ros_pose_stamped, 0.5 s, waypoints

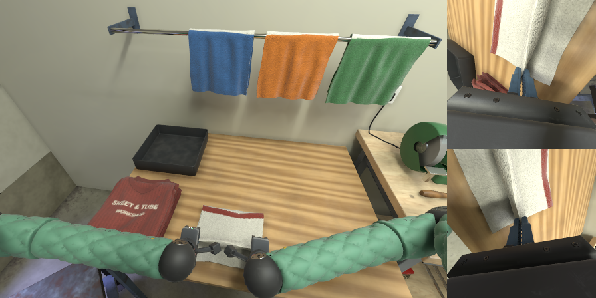R 430 -107 842, 60 -9 -79, 78 -12 61, 4. L 461 95 842, 60 -8 -79, -79 12 -61, 6. Base. Head 0 41. Camera 144 0 1533, 75 0 -66, 0 -100 0
right_pose: {position: {x: 0.4302, y: -0.1073, z: 0.8416}, orientation: {x: 0.717, y: 0.618, z: 0.212, w: 0.243}}
right_gripper: {position: 0.0042}
left_pose: {position: {x: 0.4610, y: 0.0951, z: 0.8418}, orientation: {x: -0.620, y: 0.716, z: -0.242, w: 0.212}}
left_gripper: {position: 0.0060}
base: {forward: 0.0000, left: 0.0000, turn_left: 0.000}
head: {pan: 0.002, tilt: 0.716}

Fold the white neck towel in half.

right_pose: {position: {x: 0.4230, y: -0.1067, z: 0.8092}, orientation: {x: 0.707, y: 0.610, z: 0.234, w: 0.270}}
right_gripper: {position: 0.0000}
left_pose: {position: {x: 0.4528, y: 0.0961, z: 0.8099}, orientation: {x: -0.612, y: 0.707, z: -0.268, w: 0.234}}
left_gripper: {position: 0.0010}
head: {pan: 0.005, tilt: 0.717}
